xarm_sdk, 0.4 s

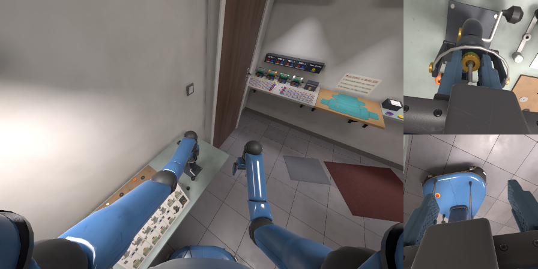R 507 -224 233, 0 0 -100, 0 -100 0, 94. L 641 75 157, 0 0 -100, -83 56 0, 24. Base. Camera 110 2 962, 69 2 -72, 2 -100 0
right.set_servo_cartesian([507.3, -224.3, 233.4, 180.0, 0.0, 0.0])
right.set_gripper_position(850)
left.set_servo_cartesian([640.5, 75.3, 156.7, 180.0, -0.2, -123.9])
left.set_gripper_position(221)
base.move(0.0, 0.0, 0.0)

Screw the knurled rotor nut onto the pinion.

right.set_servo_cartesian([507.6, -224.3, 233.2, 180.0, 0.0, 0.0])
left.set_servo_cartesian([640.8, 75.2, 156.3, 180.0, -0.2, -174.2])
left.set_gripper_position(131)
base.move(0.1, 0.0, 0.0)
